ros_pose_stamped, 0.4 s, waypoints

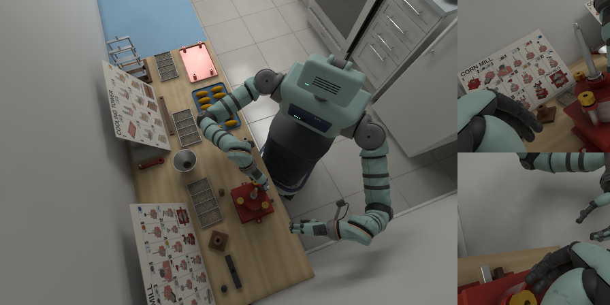R 489 -40 143, 8 -1 -100, 11 99 0, 36, tips 13 14 105, 18 63 105, 3 62 105. L 549 161 181, -5 -42 -91, -75 62 -25, 32, tips 13 -17 105, 18 -62 105, 3 -61 105. Base. Camera 743 21 1047, -31 -24 -92, -55 83 -3
right_pose: {position: {x: 0.4890, y: -0.0401, z: 0.1426}, orientation: {x: 0.054, y: 0.998, z: -0.003, w: 0.040}}
right_gripper: {position: 0.0359}
right_thumb: {thumb_x: 0.0130, thumb_y: 0.0142, thumb_z: 0.1047}
right_index: {index_x: 0.0182, index_y: 0.0628, index_z: 0.1054}
right_middle: {middle_x: 0.0031, middle_y: 0.0624, middle_z: 0.1054}
left_pose: {position: {x: 0.5492, y: 0.1606, z: 0.1815}, orientation: {x: 0.395, y: -0.893, z: 0.185, w: 0.108}}
left_gripper: {position: 0.0319}
left_thumb: {thumb_x: 0.0128, thumb_y: -0.0169, thumb_z: 0.1046}
left_index: {index_x: 0.0179, index_y: -0.0617, index_z: 0.1051}
left_middle: {middle_x: 0.0031, middle_y: -0.0613, middle_z: 0.1053}
base: {forward: 0.0000, left: 0.0000, turn_left: 0.000}

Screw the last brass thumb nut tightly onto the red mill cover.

right_pose: {position: {x: 0.4786, y: -0.0226, z: 0.1421}, orientation: {x: 0.054, y: 0.997, z: -0.004, w: 0.051}}
right_gripper: {position: 0.0257}
right_thumb: {thumb_x: 0.0124, thumb_y: 0.0168, thumb_z: 0.1048}
right_index: {index_x: 0.0182, index_y: 0.0629, index_z: 0.1054}
right_middle: {middle_x: 0.0031, middle_y: 0.0622, middle_z: 0.1054}
left_pose: {position: {x: 0.5491, y: 0.1605, z: 0.1815}, orientation: {x: 0.395, y: -0.893, z: 0.185, w: 0.108}}
left_gripper: {position: 0.0317}
left_thumb: {thumb_x: 0.0129, thumb_y: -0.0169, thumb_z: 0.1046}
left_index: {index_x: 0.0179, index_y: -0.0618, index_z: 0.1051}
left_middle: {middle_x: 0.0031, middle_y: -0.0610, middle_z: 0.1054}
base: {forward: 0.0000, left: -0.0001, turn_left: 0.000}
